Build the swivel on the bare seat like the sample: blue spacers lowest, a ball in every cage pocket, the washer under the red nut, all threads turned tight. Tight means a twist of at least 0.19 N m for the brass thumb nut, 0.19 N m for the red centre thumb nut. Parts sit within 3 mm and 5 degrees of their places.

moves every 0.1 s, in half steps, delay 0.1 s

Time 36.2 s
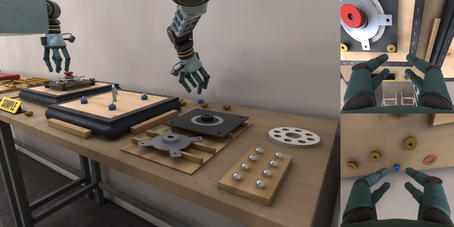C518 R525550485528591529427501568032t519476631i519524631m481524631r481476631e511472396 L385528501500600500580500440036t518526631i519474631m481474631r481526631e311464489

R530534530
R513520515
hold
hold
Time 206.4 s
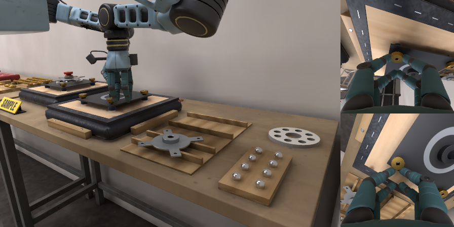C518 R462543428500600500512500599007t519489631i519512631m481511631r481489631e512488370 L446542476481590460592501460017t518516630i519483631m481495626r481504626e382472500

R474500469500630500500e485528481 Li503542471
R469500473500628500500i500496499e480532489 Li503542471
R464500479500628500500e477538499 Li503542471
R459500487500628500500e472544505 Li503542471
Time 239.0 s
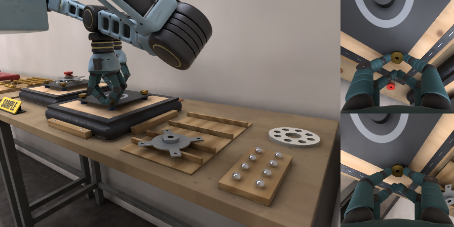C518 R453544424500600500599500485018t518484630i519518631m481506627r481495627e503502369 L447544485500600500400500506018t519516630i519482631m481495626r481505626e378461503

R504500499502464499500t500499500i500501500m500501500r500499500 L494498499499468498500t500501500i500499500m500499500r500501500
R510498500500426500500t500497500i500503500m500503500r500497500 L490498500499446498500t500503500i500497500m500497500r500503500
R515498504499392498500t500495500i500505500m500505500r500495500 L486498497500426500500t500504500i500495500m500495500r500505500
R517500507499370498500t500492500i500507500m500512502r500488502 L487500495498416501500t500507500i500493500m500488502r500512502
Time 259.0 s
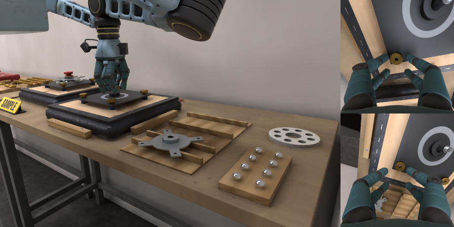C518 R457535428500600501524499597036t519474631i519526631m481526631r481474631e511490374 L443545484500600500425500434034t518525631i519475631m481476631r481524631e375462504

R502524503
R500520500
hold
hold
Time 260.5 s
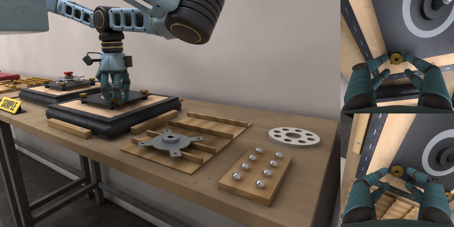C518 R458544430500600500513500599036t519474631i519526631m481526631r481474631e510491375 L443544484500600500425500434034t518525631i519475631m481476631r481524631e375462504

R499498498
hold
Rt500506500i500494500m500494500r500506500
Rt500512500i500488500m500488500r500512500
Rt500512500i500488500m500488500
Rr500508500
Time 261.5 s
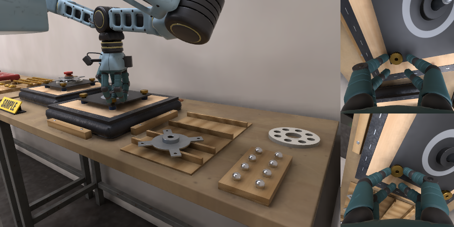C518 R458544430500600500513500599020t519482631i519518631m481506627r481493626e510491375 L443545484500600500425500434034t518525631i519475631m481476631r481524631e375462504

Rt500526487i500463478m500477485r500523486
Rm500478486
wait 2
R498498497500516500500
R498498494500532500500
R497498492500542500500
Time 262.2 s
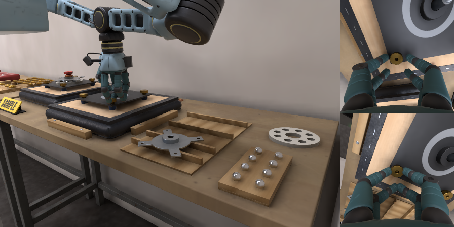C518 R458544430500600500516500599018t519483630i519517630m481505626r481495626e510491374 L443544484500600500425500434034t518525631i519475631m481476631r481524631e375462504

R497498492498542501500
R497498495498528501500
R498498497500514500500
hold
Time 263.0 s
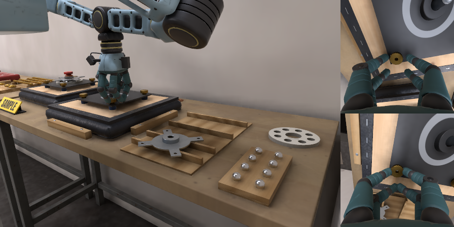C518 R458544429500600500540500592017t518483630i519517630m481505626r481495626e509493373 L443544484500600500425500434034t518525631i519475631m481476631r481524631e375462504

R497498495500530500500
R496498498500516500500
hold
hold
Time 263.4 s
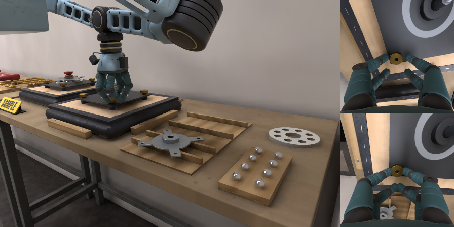C518 R458544428500600500554500584017t518483630i519517630m481505626r481495626e509494372 L443544484500600500425500434034t518525631i519475631m481476631r481524631e375462504

hold
R497498499500508500500
R496498498500514500500 L497498499
R496498498500514500500
hold
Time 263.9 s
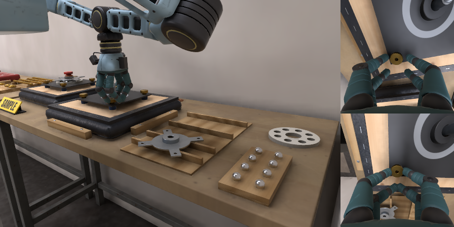C518 R457544428500600500557500582017t518483630i519517630m481505626r481495626e509494372 L443544484500600500425500434034t518525631i519475631m481476631r481524631e375462504

hold
hold
Rt501513495i500480491m500488493r500512493 L497484499t500508500i500492500m500491501r500508501
Rt500499500i500499500m500499500r500499500 L490466502
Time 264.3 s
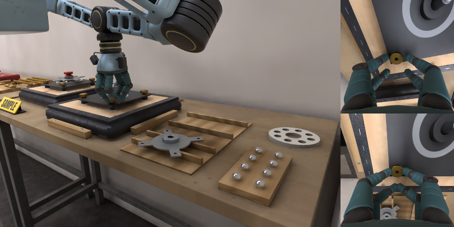C518 R457544428500600500559500581017t518483630i519517630m481505626r481495626e508494372 L443544484500600500425500434034t518525631i519475631m481476631r481524631e375462504

Rt500498500i500502500m500502500r500498500 L470450513m500492500
R499496498t500496500i500504500m500504500r500496500 L447444525r500504500
R502480499t500493500i500507500m500512502r500489502 L421448540
R511462495t501491500i500508500m500514503r500486503 L400458549
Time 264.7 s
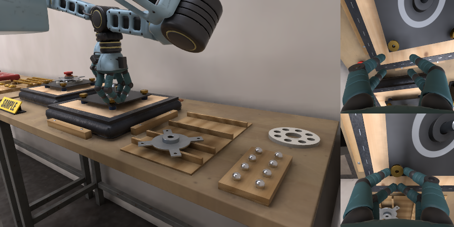C518 R457544428500600500560500580024t518479630i519520631m481508627r481492627e508494372 L437536488500600501425501434049t518533631i519468631m481468631r481532631e368458505

R546456485t501496501i500505500m500514504r500486504 L389470555
R585460472m500510503r500490503 L391476554
R617474462m500507502r500493502 L405480546
R636488457 L423484536e418492484
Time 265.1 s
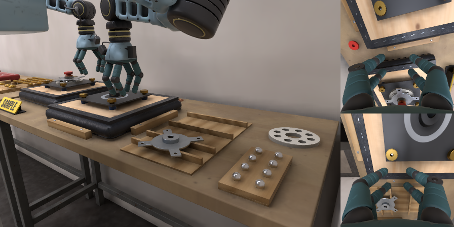C518 R467537425500600500560500580036t518474631i519526631m481523631r481477630e512489366 L418530498501600500425501434049t518533631i519467631m481467631r481533631e347455506

R645498456 L442490525
R646504455 L459494518
R645506456 L476498512
R645506456
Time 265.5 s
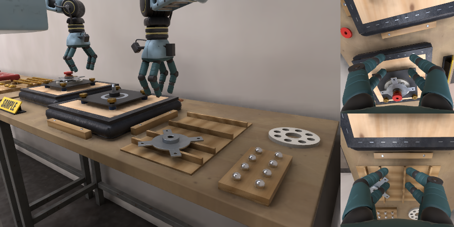C518 R494536418499600500560500580035t518474631i519526631m481525631r481475631e514474346 L408528502500600500425501434049t518533631i519467631m481467631r481533631e334454503

R645506456 L497498499
R645506456 L499498498500500500500
R643506454
R643506454
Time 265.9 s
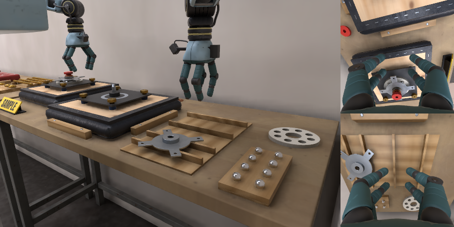C518 R520538410499600500560500580035t518474631i519526631m481525631r481475631e511465336 L408528503500600500425500434049t518533631i519467631m481467631r481533631e333454503

R642506455
R643506457 L499500498
R641506458
R637506459
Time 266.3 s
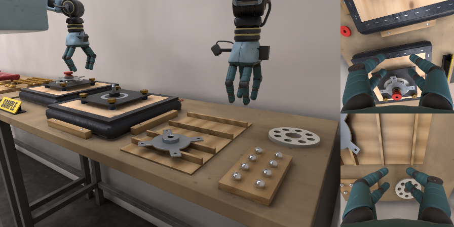C518 R547539402499600500560500580035t518474631i519526631m481525631r481475631e511465336 L408528503500600500425500434049t518533631i519467631m481467631r481533631e333454503

R622506462
R602506468e518524551
R574504478
R551502486
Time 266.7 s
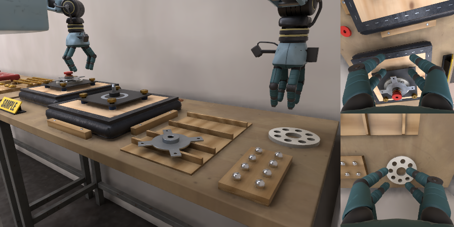C518 R571540394499600500560500580035t518474631i519526631m481525631r481475631e514470345 L408528503500600500425500434049t518533631i519467631m481467631r481533631e333454502

R525500495
hold
hold
hold
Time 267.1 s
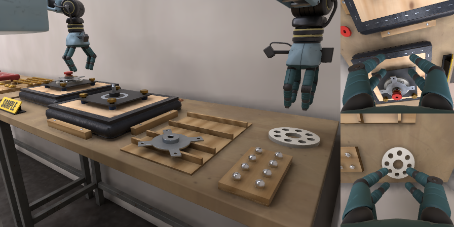C518 R575540393500600500560500580035t518474631i519526631m481525631r481475631e515471347 L408528503500600500425500434049t518533631i519467631m481467631r481533631e333454502

hold
R497500499
L499498498
L499498496
hold
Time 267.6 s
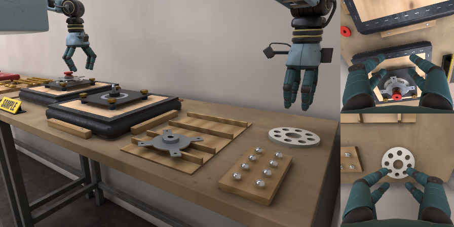C518 R575541393500600500560500580035t518474631i519526631m481525631r481475631e515471347 L408528503500600500425500434049t518533631i519467631m481467631r481533631e333454502

hold
L497500499
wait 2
Rt500498501i500502501m500503501r500497501
Rt500488503i500512503m500512503r500488503
Rt500474503i500526503m500526503r500474503
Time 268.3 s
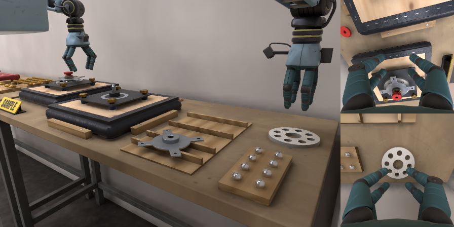C518 R575541394500600500560500580037t518473632i519527631m481527632r481474632e515471347 L408528502500600500425500434049t518533631i519467631m481467631r481533631e334454503

Rt500469500i500534500m500535500r500465500
Rt500472497i500531497m500531497r500469497
Rt500482497i500520497
Rt500491498
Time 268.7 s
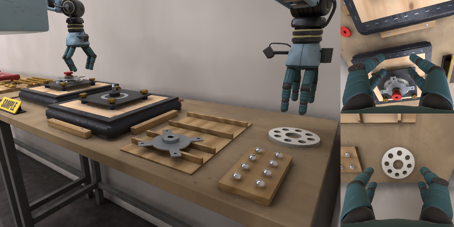C518 R575541394500600500560500580104t518440632i519560633m481560633r481440633e515471347 L408528502500600500425500434049t518533631i519467631m481467631r481533631e334454503

hold
hold
R495516503
R493538507
R491562511
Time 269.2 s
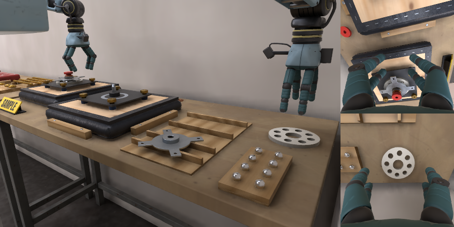C518 R575541394500600500560500580112t518434631i519566631m481566631r481434631e515471348 L408528502500600500425500434049t518533631i519467631m481467631r481533631e334454503

R492574510
R498566504500500500500
R505546497
R505524494
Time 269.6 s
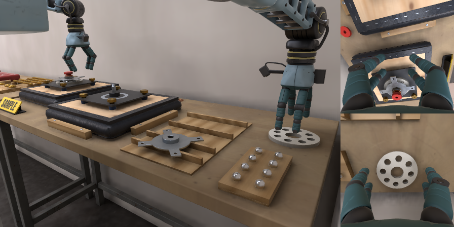C518 R574555395499600500560501580112t518434631i519566631m481566631r481434631e515477353 L408528502500600500425500434049t518533631i519467631m481467631r481533631e334454503

hold
hold
hold
hold
hold
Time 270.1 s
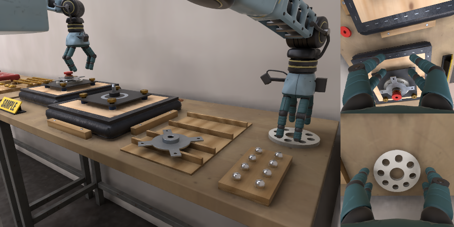C518 R575557395500600500560500580112t518434631i519566631m481566631r481434631e515478353 L408528502500600500425500434049t518533631i519467631m481467631r481533631e333454503

hold
R499514498
R498528497
R496530498
R497520499
R497510499
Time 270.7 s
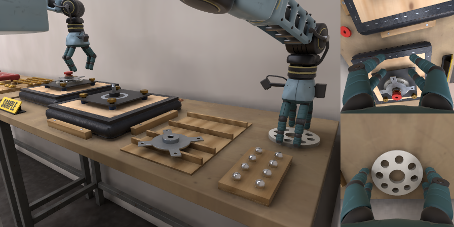C518 R575561394500600500560500580112t518434631i519566631m481566631r481434631e514480355 L408528502500600500425500434049t518533631i519467631m481467631r481533631e334454503

hold
hold
Rt500506500i500494500m500495500r500505500
Rt500510500i500490500
Rt500505500m500495500r500505500
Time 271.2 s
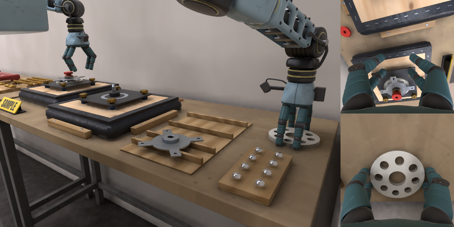C518 R575562394500600500560500580112t518437631i519565631m481564631r481436631e514481356 L408528502500600500425500434049t518533631i519467631m481467631r481533631e334454503

Rt500499500i500501500m500495500r500505500
R497498499m500494500r500501500
Rt500504501i500494502m500496502r500504502
Rt500510502i500484503m500488504r500513504
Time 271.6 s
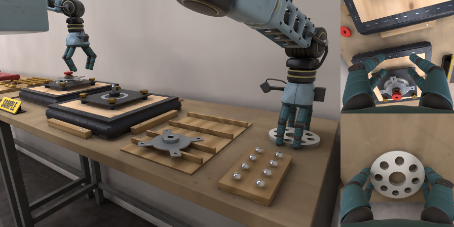C518 R575562395500600500560500580110t518438631i519564631m481561630r481438630e514481356 L408528502500600500425500434049t518533631i519467631m481467631r481533631e334454503

Rt500516502i500476503m500479504r500523504
Rt500516502i500474503m500475503r500525503
hold
R497496499r500524503
R494480502m500477503
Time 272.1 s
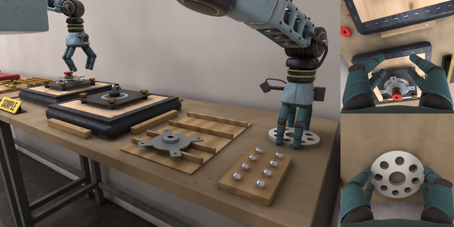C518 R575562395500600500560500580104t519441631i519561631m481560631r481440631e514481356 L408528502500600500425500434049t518533631i519467631m481467631r481533631e334454503

R486460505
R456442521502500499500
R420436536
R389442550500498500500
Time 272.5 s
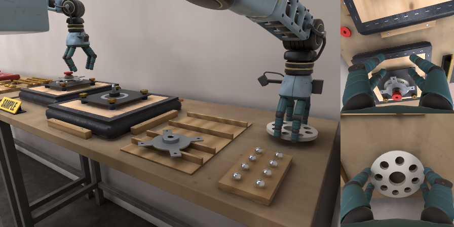C518 R572557396500600500560500580104t519441631i519561631m481560631r481440631e514477351 L408528502500600500425500434049t518533631i519467631m481467631r481533631e334454503

R373452559
R365462565499496503500
R363466566501496502500
R360468565501496502500e502494503
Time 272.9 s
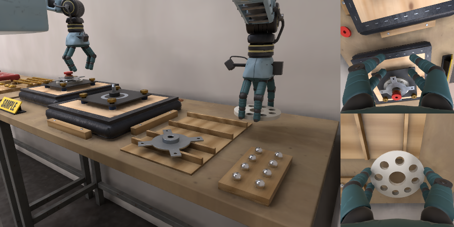C518 R551548406501600500559499581104t519441631i519561631m481560631r481440631e513472343 L408528502500600500425500434049t518533631i519467631m481467631r481533631e334454503

R360468565501496502500e505502514
R360470565499496503500e508512529
R361470567501496504500
R361470567499496503500
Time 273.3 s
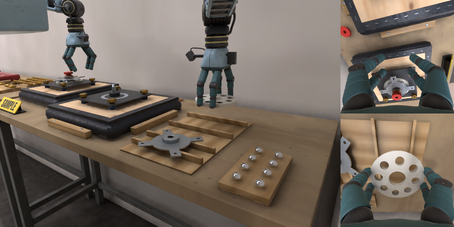C518 R526542418501600500557499582104t519441631i519561631m481560631r481440631e514472344 L408528502500600500425500434049t518533631i519467631m481467631r481533631e334454503

R361470567501494502500
R363468566
R363468566501496502500t499516503m501478503r501523503
R363468566499496503500
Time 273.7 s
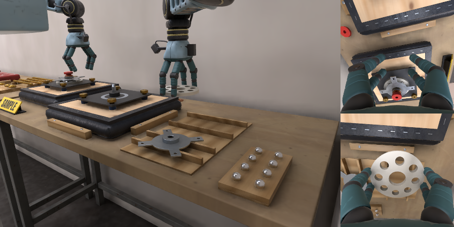C518 R502537431501600500554499584104t519441631i519561631m481560631r481440631e515478355 L408528502500600500425500434049t518533631i519467631m481467631r481533631e334454503

R363470566501496502500
R363472566501496502500e475532625
R365472565501496502500e463524630
R364480563e457506632
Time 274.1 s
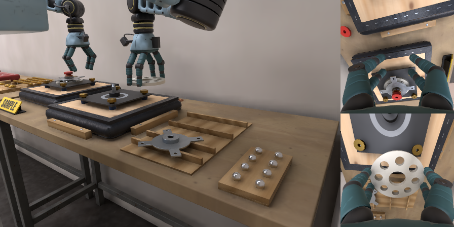C518 R477531443501600500553500585104t519441631i519561631m481560631r481440631e512486376 L408528502500600500425500434049t518533631i519467631m481467631r481533631e334454503

R370492561501496502500e451500622
R398524546e454506588
R436552530
R469560512
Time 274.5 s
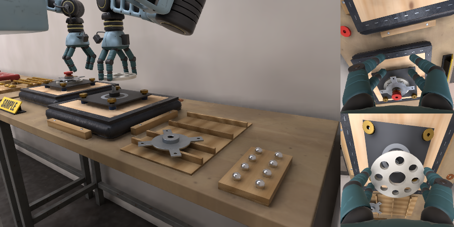C518 R454530454501600500551500586104t519441631i519561631m481560631r481440631e504487398 L408528503500600500425500434049t518533631i519467631m481467631r481533631e334454503

R491550501
R501530497
hold
hold
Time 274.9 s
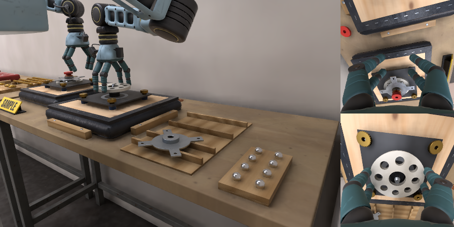C518 R450540456500600500551500586104t519441631i519561631m481560631r481440631e501491400 L408528502500600500424500434049t518533631i519467631m481467631r481533631e333454503

Ri501474503m501479503r501522503
hold
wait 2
R502500496
hold
